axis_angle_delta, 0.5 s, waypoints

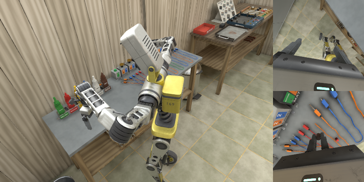R 286 -628 106, 0 0 -100, -90 -43 0, 15. L 302 317 361, 0 0 -100, 0 -100 0, 110. Base. Camera -164 851 1095, 28 -71 -65, -95 -29 -9

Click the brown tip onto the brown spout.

right position: 12.1 13.1 5.9; rotation: 0.01 0.00 1.00 15.8; gripper: 0.0
left position: 0.0 0.0 0.0
base: 0.0 0.0 0.0
